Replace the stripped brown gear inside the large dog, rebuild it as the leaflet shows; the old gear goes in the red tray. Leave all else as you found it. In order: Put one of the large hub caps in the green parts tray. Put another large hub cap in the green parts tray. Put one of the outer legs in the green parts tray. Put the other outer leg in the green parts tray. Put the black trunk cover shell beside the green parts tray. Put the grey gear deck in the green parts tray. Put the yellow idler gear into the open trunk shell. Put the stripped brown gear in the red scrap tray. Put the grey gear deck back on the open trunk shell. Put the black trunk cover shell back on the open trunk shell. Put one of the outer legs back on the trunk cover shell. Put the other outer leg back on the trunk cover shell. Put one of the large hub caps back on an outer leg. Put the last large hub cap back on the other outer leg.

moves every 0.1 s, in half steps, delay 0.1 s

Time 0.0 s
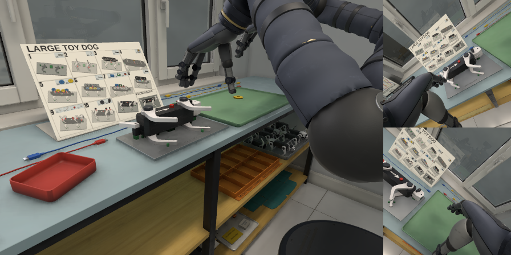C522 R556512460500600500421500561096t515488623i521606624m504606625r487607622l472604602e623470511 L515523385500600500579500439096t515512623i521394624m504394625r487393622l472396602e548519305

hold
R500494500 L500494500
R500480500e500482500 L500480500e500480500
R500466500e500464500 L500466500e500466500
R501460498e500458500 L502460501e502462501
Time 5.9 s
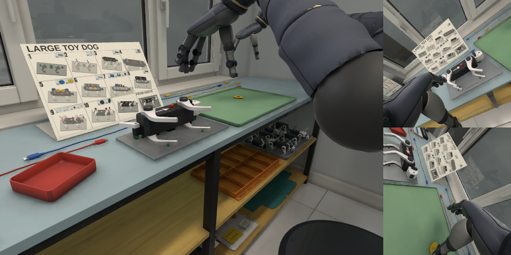C522 R557518511500599514400500501096t515488623i521606624m504606625r487607622l472604602e656486530 L515514385500600500579500439096t515512623i521394624m504394625r487393622l472396602e548510305

hold
L499502502
L496504505501502496500
L492508512505506491500e495512515
L489514519506508487500e492522522
L485522527507512482500e488524526
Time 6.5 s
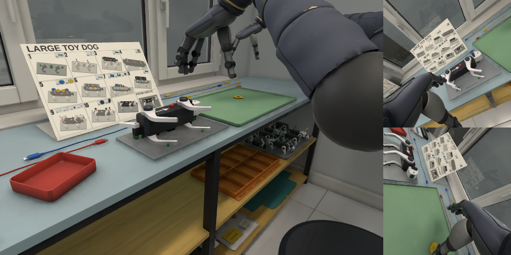C522 R557518511500599514400500501096t515488623i521606624m504606625r487607622l472604602e656486530 L514515386503600501578498438096t515512623i521394624m504394625r487393622l472396602e547511306

L483524538510516479500e484528534
L481526550512518476500
L481530562515522476500
L483532575515526476500e473528562
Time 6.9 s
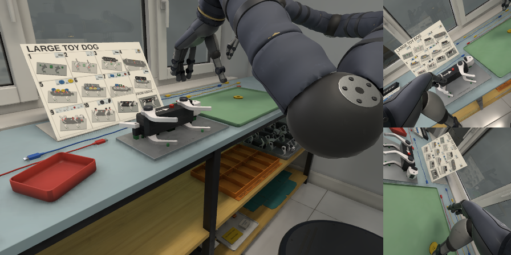C522 R557518511500599514400500501096t515488623i521606624m504606625r487607622l472604602e656486530 L511520395519598507570492429096t515512623i521394624m504394625r487393622l472396602e544517313

L487530586517530475500e470520569
L492526598518532476500e467512575
L496522610517534480500e465506586
L500518616514534483500e463494595
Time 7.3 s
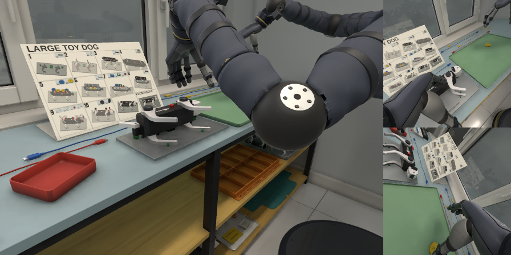C522 R557518511500599514400500501096t515488623i521606624m504606625r487607622l472604602e656486530 L508526413539591512550490414096t515512623i521394624m504394625r487393622l472396602e537521328

L503512619515534486500e466484598
L506506619512532492500e469472597
L508500617511528496500e472460597
L507496612507526501500e476448595
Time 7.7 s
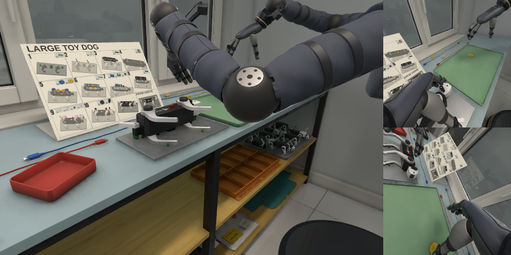C522 R557518511500599514400500501096t515488623i521606624m504606625r487607622l472604602e656486530 L509529439552585509525494403096t515512623i521394624m504394625r487393622l472396602e529518350

L505490602506522505500e481442592
L500484589505518510500e489440583
L495482577502516513500e496436575
L488478566501512517500e500434568
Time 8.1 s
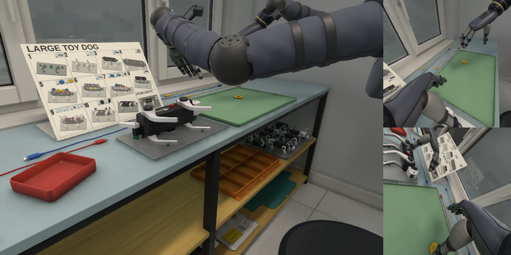C522 R557518512500599514400500501096t515488623i521606624m504606625r487607622l472604602e656486530 L509527461551586503507499400096t515512623i521394624m504394625r487393622l472396602e524506370

L484474555502508520500e503436555
L482470545503504518500e505444546
L481472534501504517500e509452539
L482474527501502514500e509458529
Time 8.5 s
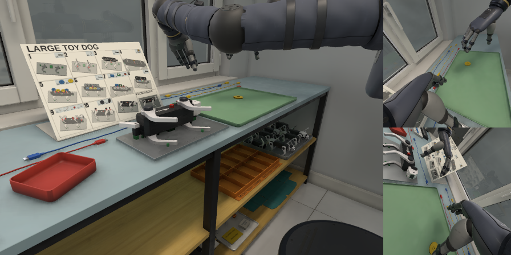C522 R557518512500599514400500501096t515488623i521606624m504606625r487607622l472604602e656486530 L505522473540592500500499400096t515512623i521394624m504394625r487393622l472396602e525492383

L486478520501500511500e506468521
L491486511501500508500e504484511
L496494505e503494505
Le500496500
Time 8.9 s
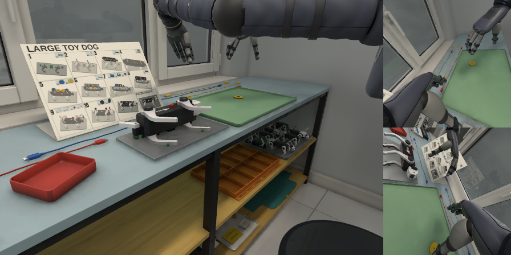C522 R557518511500599514400500501096t515488623i521606624m504606625r487607622l472604602e656486530 L502518477532595499499500400096t515512623i521394624m504394625r487393622l472396602e526485388

hold
hold
hold
B500500502
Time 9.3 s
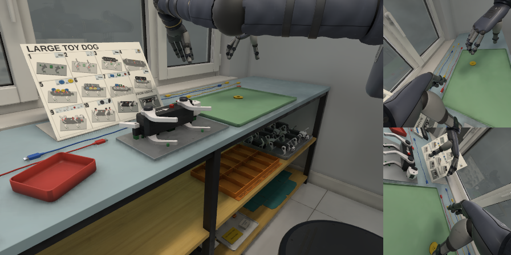C522 R557518511500599514400500501096t515488623i521606624m504606625r487607622l472604602e656486530 L502518478531595499499500400096t515512623i521394624m504394625r487393622l472396602e526485389

B500500508
B500500518
B500500528
R497498497 L498500496 B500500536
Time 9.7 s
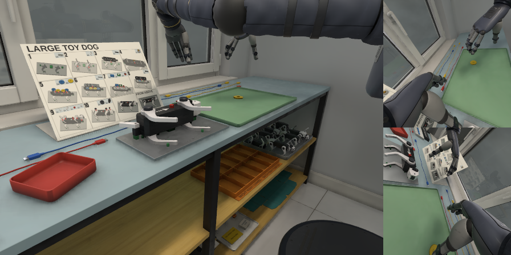C522 R555518509500599514400500499096t515488623i521606624m504606625r487607622l472604602e653486530 L500518474531595500501500400096t515512623i521394624m504394625r487393622l472396602e527485385

B500500544
R500500497 B500500552
R500500497 L500498497 B500500559
B500500564
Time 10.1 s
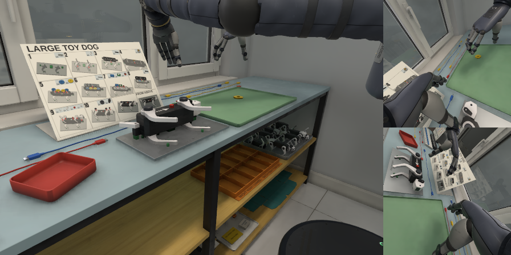C522 R541518496498599514401500486096t515488623i521606624m504606625r487607622l472604602e635486529 L491518453531595504514500401096t515512623i521394624m504394625r487393622l472396602e529485369

B500500570
L498500499 B500500575
R500498497 B500500578
B500500580
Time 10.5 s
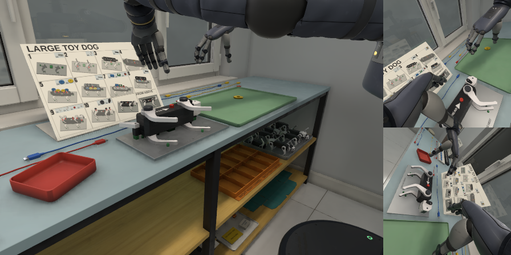C522 R522518470495599513406500466096t515488623i521606624m504606625r487607622l472604602e607486523 L482518418529595510534500406096t515512623i521394624m504394625r487393622l472396602e537485344

B500500582
R500500500 B500500582
B500500581
B500500579
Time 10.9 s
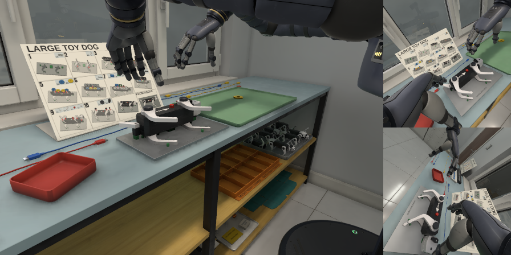C522 R507518436492599512417500444096t515488623i521606624m504606625r487607622l472604602e577486508 L481518376526595517556500417096t515512623i521394624m504394625r487393622l472396602e552485317

B500500577
B500500573
B500500568
L502498501 B500500561
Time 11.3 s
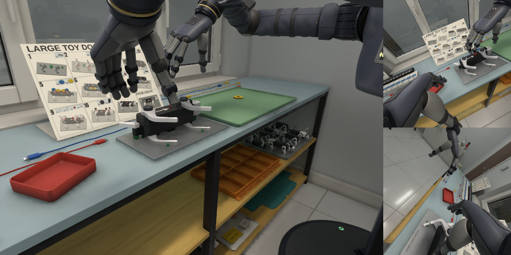C522 R501518401490599510433500426096t515488623i521606624m504606625r487607622l472604602e553486487 L490518337521595523574500433096t515512623i521394624m504394625r487393622l472396602e573485296

B500500555
R500500503 B500500548
L500500503 B500500540
R500500503 B500500531
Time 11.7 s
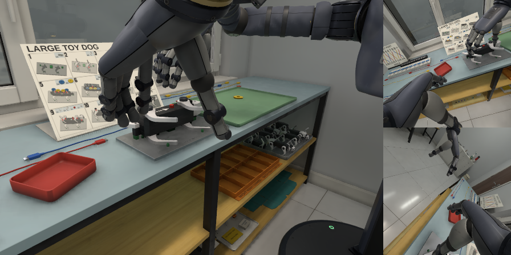C522 R502518375488599508446500416096t515488623i521606624m504606625r487607622l472604602e539486469 L502518310517595526584500446096t515512623i521394624m504394625r487393622l472396602e590485284

B500500522
B500500513
R499498504 L499500504 B502500505
B512500500
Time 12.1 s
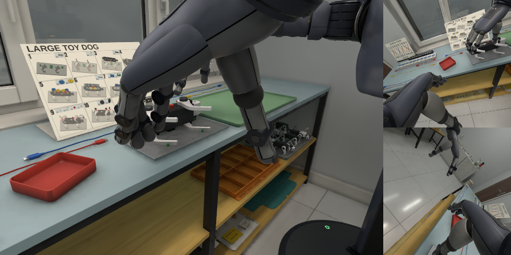C522 R504518365488599507452500412096t515488623i521606624m504606625r487607622l472604602e533486461 L508518300515595527588500452096t515512623i521394624m504394625r487393622l472396602e599485280

R499500502 B528500499
L493504496 B540500500
L490508494 B543500500
B537500500
